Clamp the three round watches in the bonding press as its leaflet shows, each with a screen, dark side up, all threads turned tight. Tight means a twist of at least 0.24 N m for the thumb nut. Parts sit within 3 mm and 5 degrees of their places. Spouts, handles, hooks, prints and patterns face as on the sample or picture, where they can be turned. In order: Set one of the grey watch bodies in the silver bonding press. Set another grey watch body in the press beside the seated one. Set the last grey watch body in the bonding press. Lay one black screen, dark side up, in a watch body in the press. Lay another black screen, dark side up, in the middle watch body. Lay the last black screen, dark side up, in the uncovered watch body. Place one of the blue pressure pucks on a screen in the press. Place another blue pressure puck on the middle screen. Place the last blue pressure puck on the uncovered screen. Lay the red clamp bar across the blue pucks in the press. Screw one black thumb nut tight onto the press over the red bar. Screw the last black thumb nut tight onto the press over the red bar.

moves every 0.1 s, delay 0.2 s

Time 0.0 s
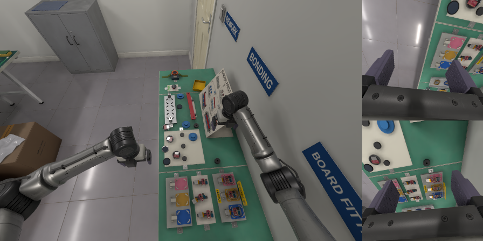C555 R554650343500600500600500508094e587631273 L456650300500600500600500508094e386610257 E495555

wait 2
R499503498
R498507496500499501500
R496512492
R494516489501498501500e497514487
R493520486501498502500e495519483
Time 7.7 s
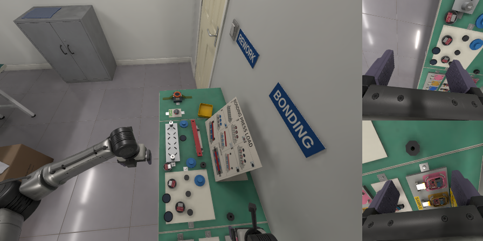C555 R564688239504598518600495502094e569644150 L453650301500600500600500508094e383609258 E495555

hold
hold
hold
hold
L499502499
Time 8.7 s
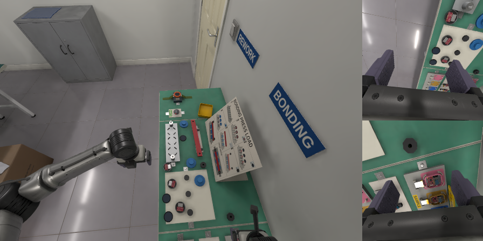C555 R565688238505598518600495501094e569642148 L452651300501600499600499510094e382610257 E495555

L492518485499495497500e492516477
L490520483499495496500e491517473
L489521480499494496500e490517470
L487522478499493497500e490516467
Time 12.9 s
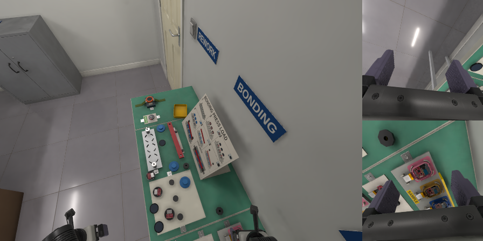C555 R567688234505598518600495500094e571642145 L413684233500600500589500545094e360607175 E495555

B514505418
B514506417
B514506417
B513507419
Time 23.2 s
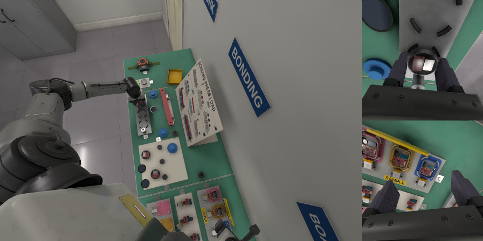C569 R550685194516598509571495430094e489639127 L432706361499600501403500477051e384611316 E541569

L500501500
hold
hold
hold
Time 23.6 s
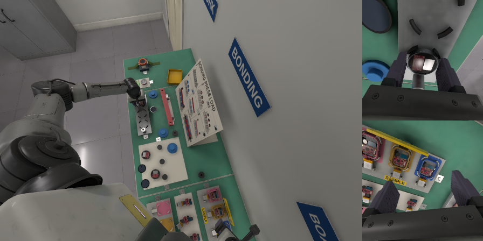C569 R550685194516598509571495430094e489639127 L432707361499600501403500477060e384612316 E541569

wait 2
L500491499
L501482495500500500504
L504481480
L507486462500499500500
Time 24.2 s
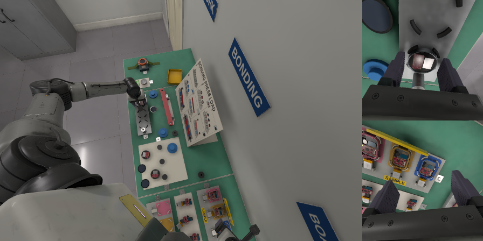C569 R550685193516598509571495430094e489639128 L432705360499600501403500477060e384611316 E541569

L510492447
L511496442499499500500
L512498440
L513498440499499500500
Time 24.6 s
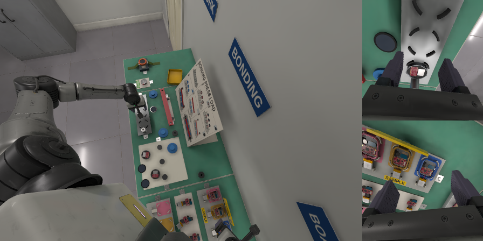C569 R550685194516598509571495430094e489639128 L435699344499600501403500476064e378604315 E541569

L512498439
L512499439500499499500
L512499440500498499500
L512499440
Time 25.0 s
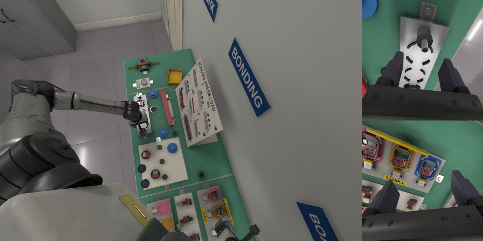C569 R550685194516598509571495430094e489639127 L441698315499600501403500475064e374606310 E541569

L512498440499499500500
L512499441
L511503447499499500500
L509508455e504528475
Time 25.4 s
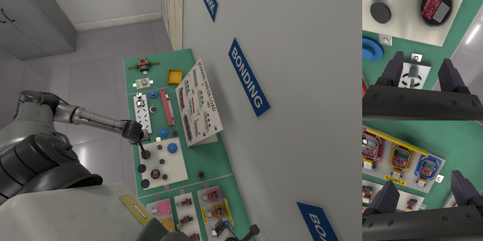C569 R550685194516598509571495430094e489639128 L446698294500600501404500473064e374612305 E541569

L505513473
L502516489
L500511500
L500504501
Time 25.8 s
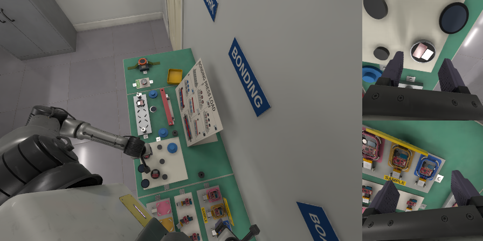C569 R550685193516598509571495430094e489639128 L449702278500600500404500472064e375623296 E541569

hold
hold
L500506500
L499513500
L500515500
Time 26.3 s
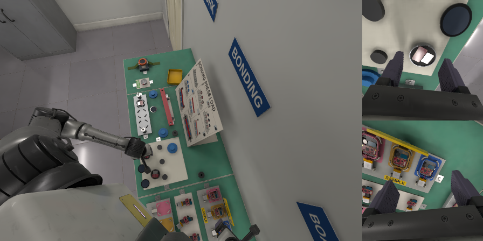C569 R550685194516598509571495430094e489639127 L449704278500600500404500472064e376625295 E541569

L500512500
L500507500
hold
hold
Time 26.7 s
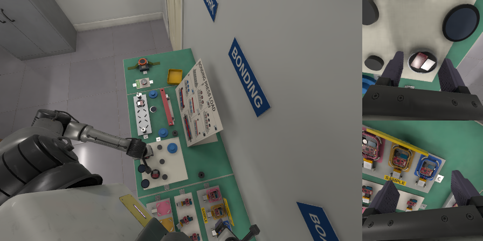C569 R550685194516598509571495430094e489639128 L449709278500600500404500472064e377626294 E541569

L500500500500500500484
hold
hold
hold
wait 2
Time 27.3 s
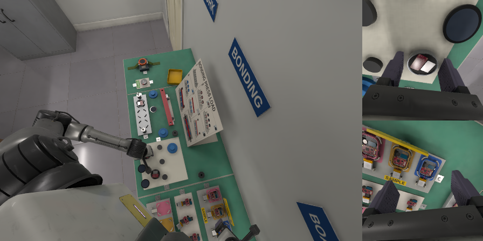C569 R550685194516598509571495430094e489639127 L449709278500600500404500472059e377627294 E541569

hold
hold
L500491500500500500496
L500480501
L499467505500499500500
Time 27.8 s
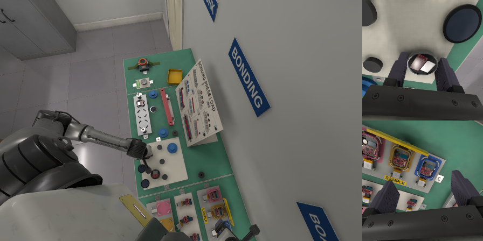C569 R550685194516598509571495430094e489639127 L449709278500600500404500472051e377627294 E541569

L497459512500498500500
L495462528500496500500
L492472544500495500500
L490485555500494501500
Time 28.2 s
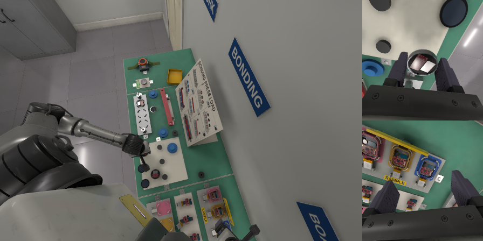C569 R550685193516598509571495430094e489639128 L448693283500600500405500469051e374617301 E541569

L489494558501493501500
L489498558501492500500
L489499559501492500500
L489498560501492500500
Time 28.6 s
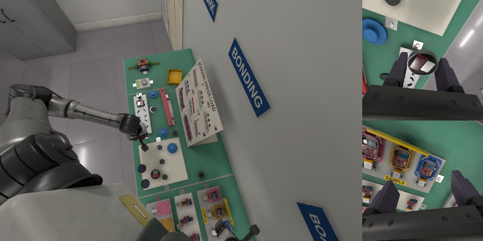C569 R550685194516598509571495430094e489639127 L444689304499600500408499461051e372607308 E541569

L490499559501492501500
L490503558500493501500
L490510554500493500500
L492524539501495500500
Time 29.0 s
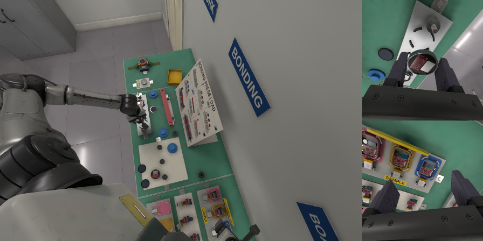C569 R550685194516598509571495430094e489639127 L439690331498600501413499450051e373599313 E541569

L496536521501497500500
L499534507
L500523501
L499511500
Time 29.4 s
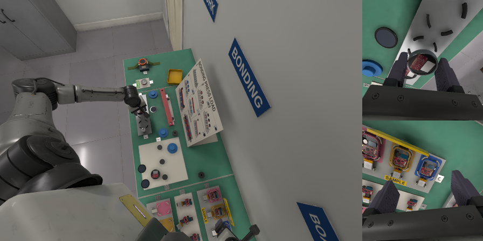C569 R550685193516598509571495430094e489639127 L436701343499600501416499445051e377607313 E541569

hold
hold
hold
hold
L500502500
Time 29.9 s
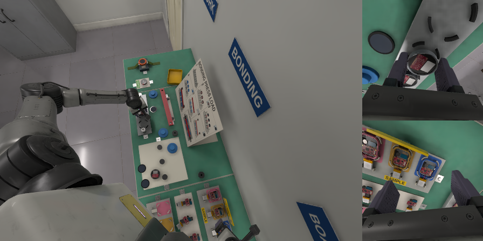C569 R550685194516598509571495430094e489639127 L436704343499600501416499446051e378609312 E541569

L500504500
L500505500
L500505500
L500505500
L500505500500500500510
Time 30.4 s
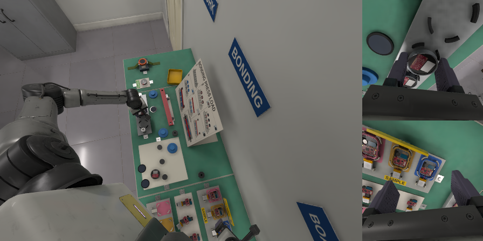C569 R550685194516598509571495430094e489639127 L436706343499600501416499445051e379611312 E541569

L500503500500500500509
L500501500
hold
hold
